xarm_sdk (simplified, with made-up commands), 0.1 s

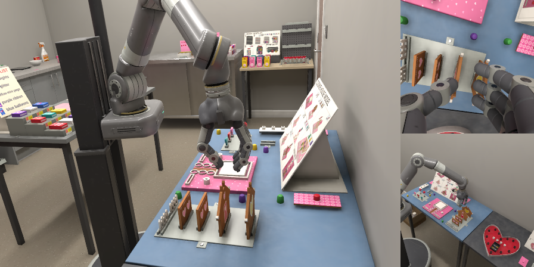R 424 -468 176, 9 0 -100, 100 -4 9, 24, tips 0 -27 175, 30 20 178, 0 20 178, -30 20 178. Base. Camera 410 -1261 546, -6 94 -34, 100 4 -9
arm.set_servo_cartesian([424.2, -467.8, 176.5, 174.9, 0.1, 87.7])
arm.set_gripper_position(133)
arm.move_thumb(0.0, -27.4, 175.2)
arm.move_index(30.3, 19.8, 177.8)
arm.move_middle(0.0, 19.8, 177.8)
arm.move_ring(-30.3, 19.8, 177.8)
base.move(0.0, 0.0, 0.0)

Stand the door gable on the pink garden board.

arm.set_servo_cartesian([408.4, -494.1, 164.4, 174.2, 0.2, 79.7])
arm.set_gripper_position(80)
arm.move_thumb(0.0, -18.4, 173.2)
arm.move_index(30.3, 15.8, 176.8)
arm.move_middle(0.0, 15.8, 176.8)
arm.move_ring(-30.3, 15.8, 176.8)
